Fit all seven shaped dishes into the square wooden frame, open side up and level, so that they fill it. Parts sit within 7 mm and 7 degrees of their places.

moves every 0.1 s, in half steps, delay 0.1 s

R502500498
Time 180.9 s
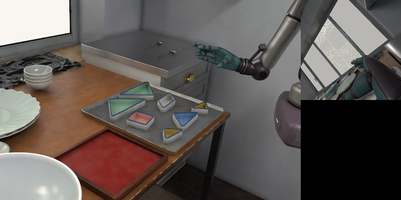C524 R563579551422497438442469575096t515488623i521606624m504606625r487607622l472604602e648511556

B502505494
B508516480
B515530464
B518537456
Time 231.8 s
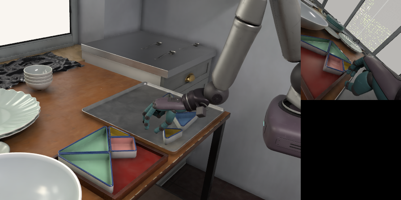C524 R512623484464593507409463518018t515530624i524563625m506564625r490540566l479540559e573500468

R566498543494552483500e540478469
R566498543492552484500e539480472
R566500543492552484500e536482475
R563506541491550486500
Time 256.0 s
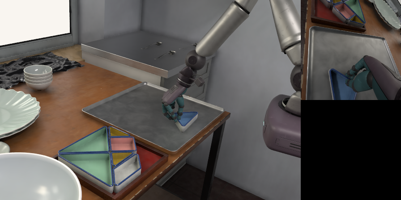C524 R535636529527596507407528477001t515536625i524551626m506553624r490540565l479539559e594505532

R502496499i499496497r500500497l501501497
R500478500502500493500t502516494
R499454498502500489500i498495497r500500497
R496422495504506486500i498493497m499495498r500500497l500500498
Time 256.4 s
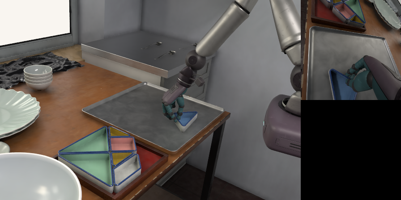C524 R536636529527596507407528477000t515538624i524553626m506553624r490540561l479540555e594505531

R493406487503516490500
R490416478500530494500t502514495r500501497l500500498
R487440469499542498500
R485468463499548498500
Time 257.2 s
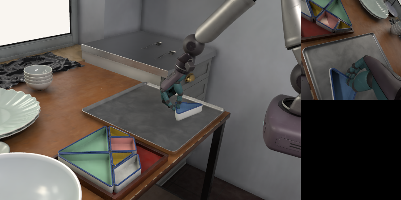C524 R532621521534594497406534508000t514538624i524553626m506553624r490541557l478541551e594493510

R485496458502556499500
R485498458502556499500
R486498460502556499500
R486498460500556500500
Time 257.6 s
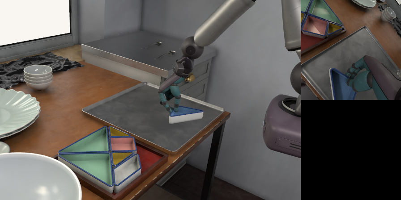C524 R530621515532594488413534534000t515538624i524553626m506553624r490543556l478542550e589491498

R486498460500554500500
R485498458500554500500
R485498458500556500500
R485498458500556500500
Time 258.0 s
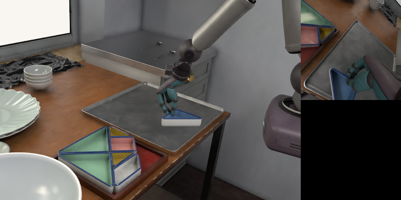C524 R527621508527594479426534558000t515538624i524553626m506553624r490543556l478542550e585492486

R486498460500556500500
R486498460500556500500
R488496460500556500500
R488498460500556500500
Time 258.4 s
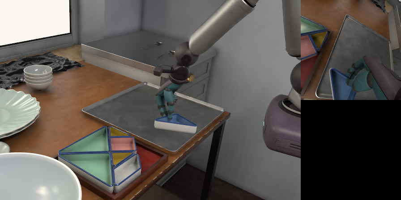C524 R524621502520594472446534577000t515538624i524553626m506553624r490543556l478542550e582493474

R487498458500554500500
R487498458500554500500
R487498458500556500500
R487498458500556500500
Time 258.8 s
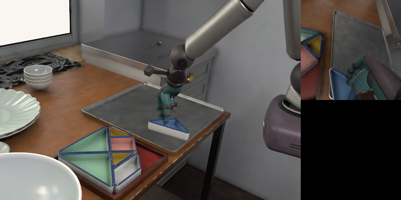C524 R522621495511594468470534589000t515538624i524553626m506553624r490543556l478542550e581496465

R487498458500556500500
R489498457500554500500
R489498457500554500500
R489498457500554500500
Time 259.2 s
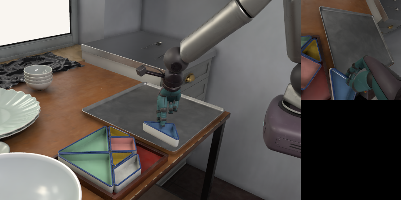C524 R519621488501594466497534594000t515538624i524553626m506553624r490543556l478542550e579499457

R487498458498556501500
R487498458498556501500
R487498458498556501500
R489500457500554500500
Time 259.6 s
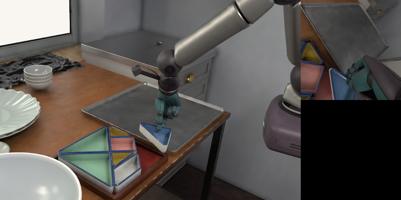C524 R517621482491594467524534591000t515538624i524553626m506553624r490543556l478542550e578502451

R490504459500550500500
R493512468500540500500
R494518477498530501500
R497516486498518501500t502513495i498492497m500494497
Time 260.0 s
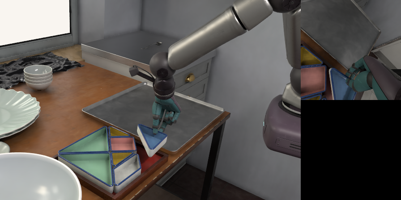C524 R514621476483594471548533581000t515538624i524553626m506553624r490543556l478542550e576506446

hold
hold
hold
hold
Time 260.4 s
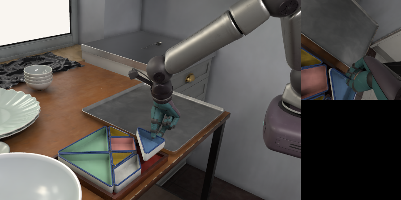C524 R514624474481594472554534577000t515538624i523553626m506553624r490543556l478542550e575508445

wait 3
R503496503
hold
hold
R503502503496502495500
R503508503494506489500
R503516503491506486500
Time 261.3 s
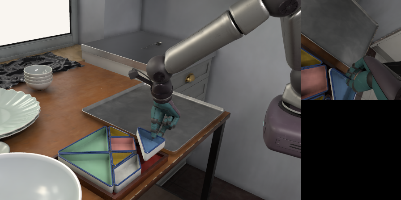C524 R514624474482594471555534577000t515538624i523553626m506553624r490543556l478542550e575508445

R503522503491506486500
R503528503
R501532502
R498528501
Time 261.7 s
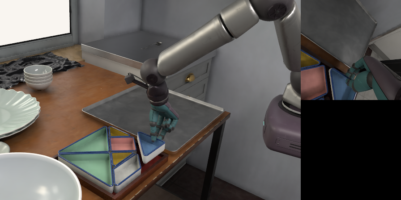C524 R514627474487594468559533574000t515538624i523553626m506553624r490543556l478542550e570511447

R496524501
R496520499
R498518501
R503518501
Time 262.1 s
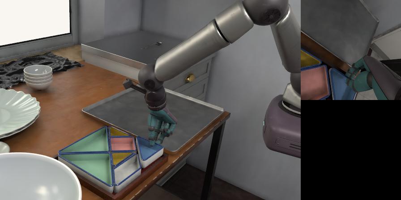C524 R513632474487594468559533574000t515538624i523553626m506553624r490543556l478542550e567513447

R504518501
hold
hold
hold
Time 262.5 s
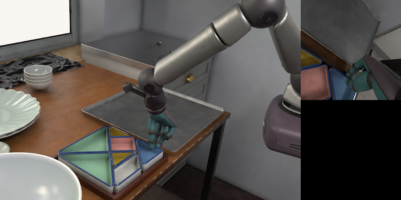C524 R513634474488594468559533574000t515538624i523553626m506553624r490543556l478542550e566515447

hold
hold
R503496501t501507498i499497499m500497499
R503492501t500501500i500501500m500499500
Rt500498500i500502500m500502500
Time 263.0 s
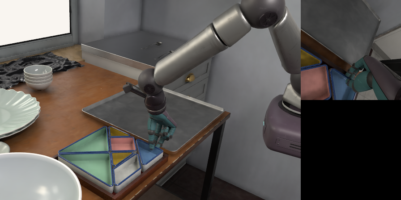C524 R513634474487594468559533574001t514537624i523553626m506553624r490543556l478542550e566515446

Rt500496500i500504500m500504500
Rt500495500i500508500m500506500r500499502l500499501
Rm500506501r500496504l501498505
Rt501499500i500504500r500499505l500499504
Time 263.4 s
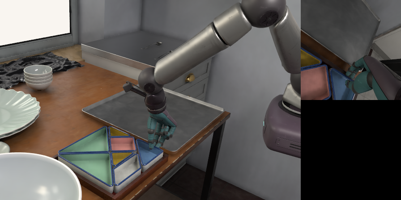C524 R513634474487594468559533574011t514532624i523559626m506558625r490542557l478541551e566515447

Rr500499503l501498504
Rr500501504l500499504
Rl501499504
R503494501t500495500i500505500m500506500r500501503
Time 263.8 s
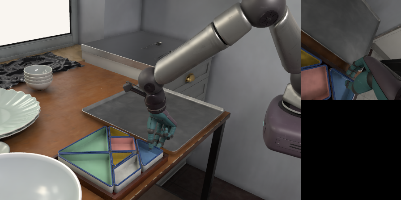C524 R513634474487594468559533574014t515532624i523562626m506561625r490541562l478539557e566515447

R503476501t500483500i500517500m500518500r500500502
R505456507t500483500i500517500l500500501
R512436528500494500500r500499501
R524426555499488498500r500499501
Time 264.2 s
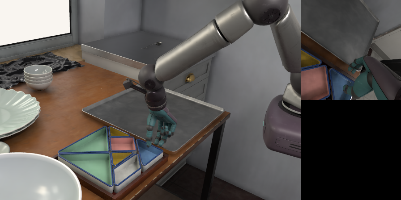C524 R513630475487594468559533574045t515517625i523577626m506577625r490541565l479539559e567513447

R535432589500480500500
R546444613500474500500
R551458628500470500500
R552466632500468500500
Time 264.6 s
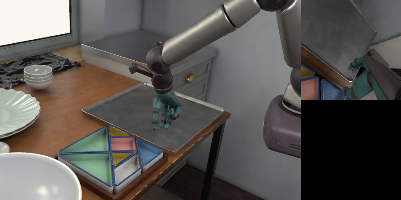C524 R518620487491594467551533579050t515514624i523579626m506579625r490540566l479539559e572506452

R554470636500468500500
R556470635502468499500
R556470635502468499500
R555470633502468499500
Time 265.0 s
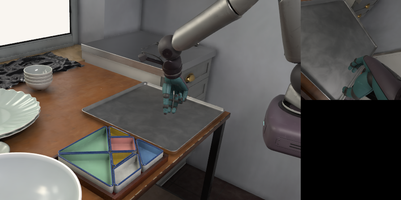C524 R526616507497594465538533587050t515514624i523579626m506579625r490540566l479539559e575500462

R553472628500470500500
R550474620500472500500
R541478600500476500500
R533482575502482499500
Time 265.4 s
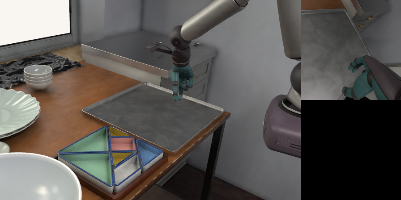C524 R534612527502594465523533591050t515514624i523579626m506579625r490540566l479539559e578496472

R521488548
hold
R508498510501498502500
hold
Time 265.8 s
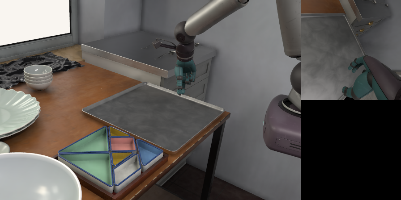C524 R537610534505594466518533593050t515514624i523579626m506579625r490540566l479539559e579495476

hold
R502498499500500500500
hold
hold
hold
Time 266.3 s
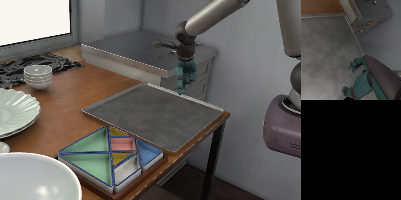C524 R537610534504594466517533593050t515514624i523579626m506579625r490540566l479539559e580495477

hold
hold
hold
hold
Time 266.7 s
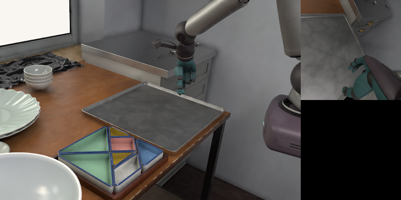C524 R537610534505594466517533593050t515514624i523579626m506579625r490540566l479539559e580495477

hold
hold
hold
hold
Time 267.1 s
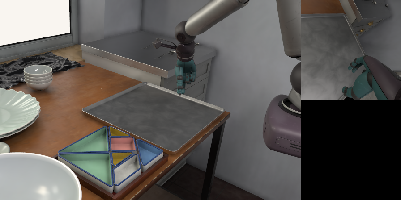C524 R537610534505594466517533593050t515514624i523579626m506579625r490540566l479539559e580495477

done
